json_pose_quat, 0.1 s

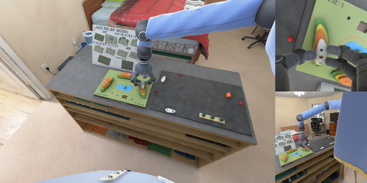R 700 94 81, 0 1 -100, -21 98 1, 18, tips 0 -21 159, 15 20 160, -15 20 160. Base. Camera 132 12 717, 61 13 -78, 20 -98 0
{"arm": {"position": [0.700, 0.094, 0.081], "rotation": [0.001, -0.104, 0.995, 0.004], "gripper": 0.018, "thumb": [0.000, -0.021, 0.159], "index": [0.015, 0.020, 0.160], "middle": [-0.015, 0.020, 0.160]}, "base": [0.000, 0.000, 0.000]}

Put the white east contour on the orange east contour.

{"arm": {"position": [0.700, 0.093, 0.079], "rotation": [0.005, -0.096, 0.995, 0.001], "gripper": 0.004, "thumb": [0.000, -0.016, 0.156], "index": [0.015, 0.016, 0.158], "middle": [-0.015, 0.016, 0.159]}}
